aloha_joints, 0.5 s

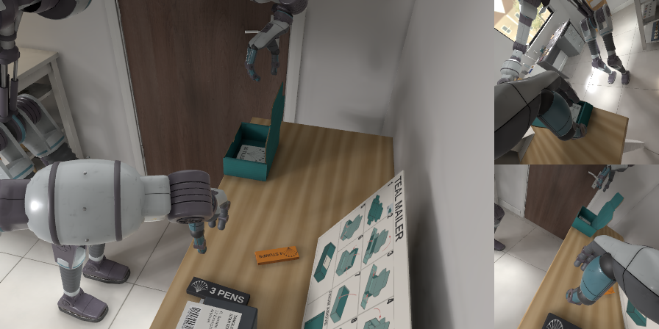R joints 81 58 -72 87 110 -65 -68, 694 -304 887, 0 1 -100, 6 100 1, 60, tips 22 18 153, 30 98 155, 6 98 155. L joints 119 57 -110 86 134 -81 -116, 678 335 1014, 14 -11 -98, 67 75 1, 56, tips 21 -20 153, 30 -96 155, 6 -97 155. Torso joints 496. Base. Camera 938 -922 1593, -19 77 -60, 97 25 2
[2.074, 0.998, -1.919, 1.493, 2.335, -1.412, -2.021, 0.47, 0.021, -0.020, 0.153, 0.030, -0.096, 0.155, 0.006, -0.097, 0.155, 1.422, 1.010, -1.250, 1.527, 1.917, -1.134, -1.193, 0.50, 0.022, 0.018, 0.153, 0.030, 0.098, 0.155, 0.006, 0.098, 0.155, 0.496, 0.000, 0.000, 0.000]

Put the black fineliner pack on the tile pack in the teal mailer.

[2.073, 0.998, -1.920, 1.492, 2.335, -1.413, -2.021, 0.48, 0.022, -0.019, 0.154, 0.030, -0.096, 0.155, 0.006, -0.096, 0.155, 1.397, 1.056, -1.219, 1.392, 1.983, -1.203, -1.351, 0.51, 0.022, 0.018, 0.153, 0.030, 0.098, 0.155, 0.006, 0.099, 0.154, 0.496, 0.000, 0.000, 0.000]
